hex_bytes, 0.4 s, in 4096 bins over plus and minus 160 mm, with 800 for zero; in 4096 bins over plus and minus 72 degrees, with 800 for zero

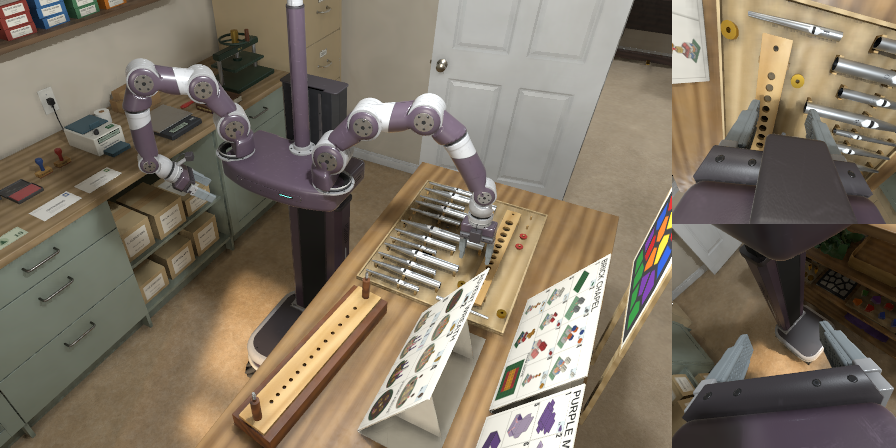R -444 996 1402, 69 68 25, 34 0 -94, 94. L 416 1022 1092, 4 99 -10, -89 8 46, 66. Base. Camera 1147, 0 63 77, 100 0 0

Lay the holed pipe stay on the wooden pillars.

8058008038008008000004406819D28057BF82D4B5800800800
